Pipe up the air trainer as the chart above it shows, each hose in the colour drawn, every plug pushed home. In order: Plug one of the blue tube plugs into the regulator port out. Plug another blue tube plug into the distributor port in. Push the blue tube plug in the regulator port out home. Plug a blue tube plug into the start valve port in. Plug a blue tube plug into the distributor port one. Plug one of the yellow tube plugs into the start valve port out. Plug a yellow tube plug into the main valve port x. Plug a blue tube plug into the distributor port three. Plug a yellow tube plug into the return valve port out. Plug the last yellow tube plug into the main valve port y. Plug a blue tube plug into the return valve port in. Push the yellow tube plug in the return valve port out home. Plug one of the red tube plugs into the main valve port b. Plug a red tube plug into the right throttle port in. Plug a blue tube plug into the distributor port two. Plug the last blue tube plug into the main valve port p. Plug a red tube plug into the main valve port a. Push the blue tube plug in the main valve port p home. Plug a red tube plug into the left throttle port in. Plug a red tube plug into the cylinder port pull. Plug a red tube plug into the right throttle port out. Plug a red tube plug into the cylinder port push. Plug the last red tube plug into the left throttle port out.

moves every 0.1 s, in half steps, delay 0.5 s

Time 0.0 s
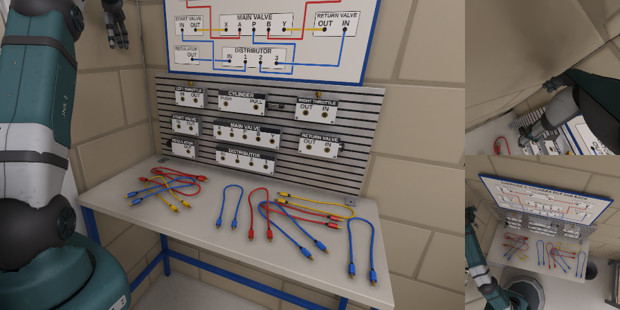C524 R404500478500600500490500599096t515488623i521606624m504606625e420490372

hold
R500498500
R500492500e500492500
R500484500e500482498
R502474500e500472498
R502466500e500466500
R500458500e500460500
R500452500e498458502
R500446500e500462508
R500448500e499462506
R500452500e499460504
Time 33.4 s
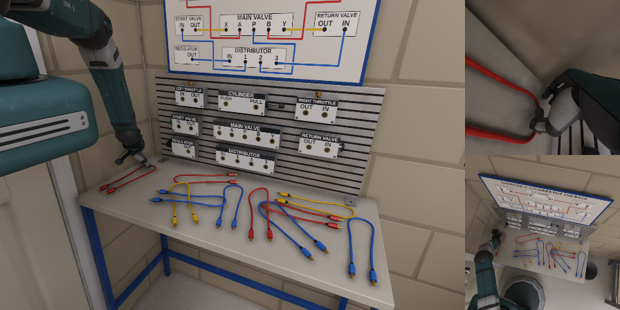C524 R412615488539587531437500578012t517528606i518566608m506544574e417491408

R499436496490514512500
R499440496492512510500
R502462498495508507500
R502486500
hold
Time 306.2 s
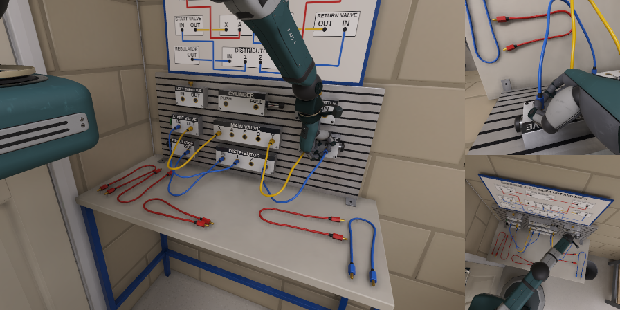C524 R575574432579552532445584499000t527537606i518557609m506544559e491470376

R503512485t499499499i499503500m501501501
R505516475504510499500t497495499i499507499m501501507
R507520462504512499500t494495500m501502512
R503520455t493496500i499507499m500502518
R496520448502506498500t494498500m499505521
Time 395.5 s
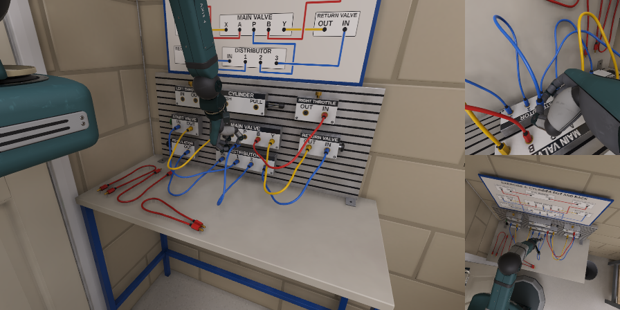C524 R506574445577555534437574523003t519533608i519557608m506546562e463445389

Ri501490494
R500500500500500500500m500500501
hold
hold
hold
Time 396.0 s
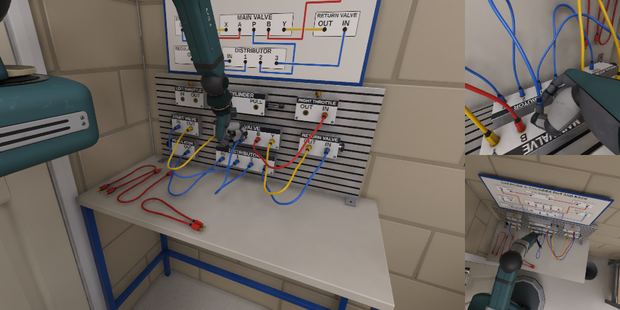C524 R509574452577555534437574523002t519534608i520557608m506546562e463447390

hold
hold
hold
hold
hold
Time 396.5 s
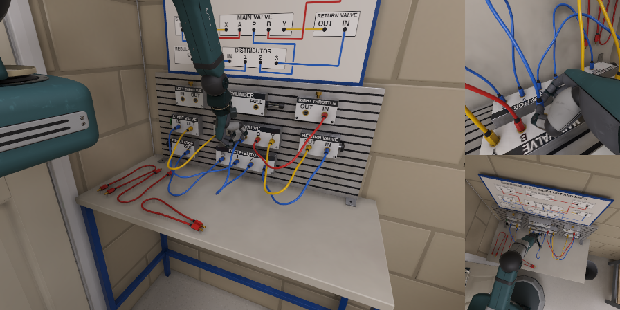C524 R509574452577555534437574523003t519533607i519557608m506546562e463447390

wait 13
Rt502511494
hold
hold
hold
hold
hold
hold
hold
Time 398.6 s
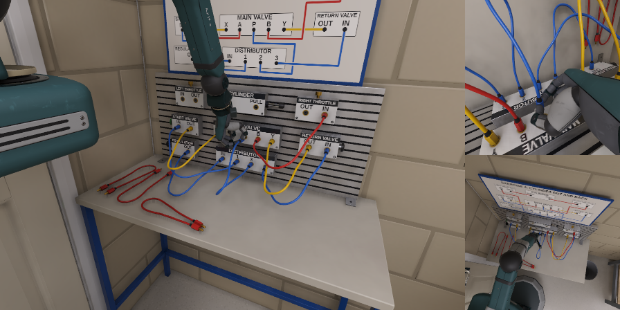C524 R509574452577555534437574523003t519533607i519557608m506546562e463447390

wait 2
R500502508501490494500
R501502514502484489500
R501502514502486491500
R502502512
R504500509
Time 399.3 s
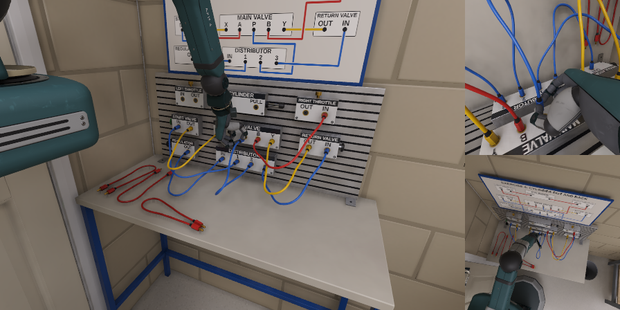C524 R509574452577555534437574523003t520533607i519556608m506546562e463447390

R504500507
R504498507
R504500507
hold
Rt500513494i502489494
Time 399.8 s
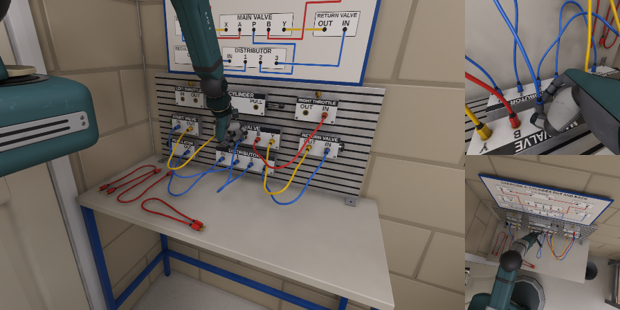C524 R509574455576550541439577518003t520533607i519556608m506546562e463449391

Rt500515492i502488492
R500500502t500517491i502486491
Rt501519490i501484489
R501500504t501520488i502483487
R502498508502500500500t502522486i504481486
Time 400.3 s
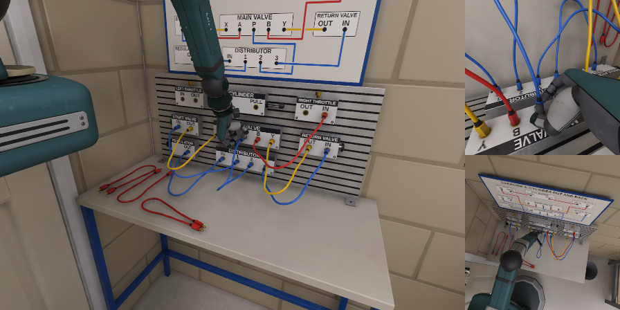C524 R510574457576550541439577518003t520533607i519556608m506546562e463450392

R502496512504502499500t501523486
R505494513
R507496515
R509496515
R510496518
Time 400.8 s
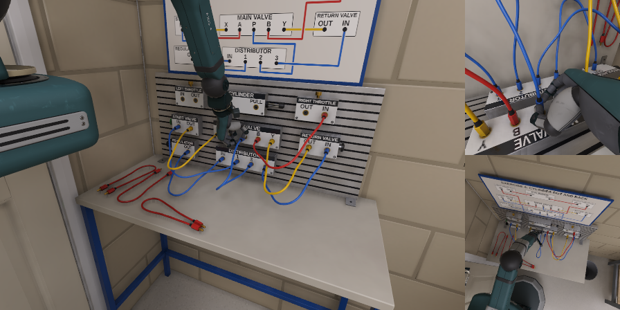C524 R510574457576550541439577519003t520533607i519556608m506546562e463450392

R510496520
R511496524
R513496524
R513496522
R510496520
